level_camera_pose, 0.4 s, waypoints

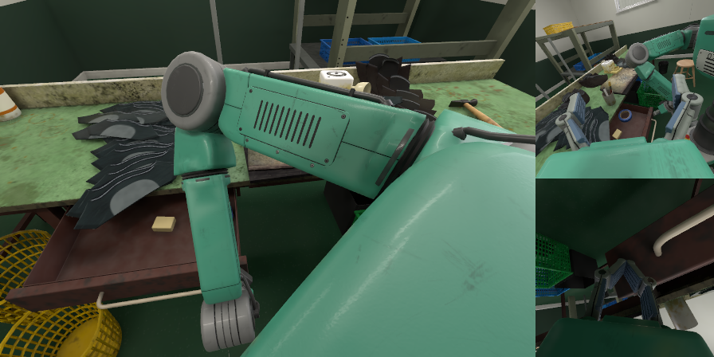R -80 578 235, -10 79 61, -79 -43 44, 0. L -407 78 157, 82 7 57, 57 0 -82, 116. Base. Camera 625, 0 70 72, 100 0 0
R480644309490579561421457544000 L398520289582507557557500418116 B500500500

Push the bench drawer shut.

R476646333488563577423445533000 L398520290582507557557500418116
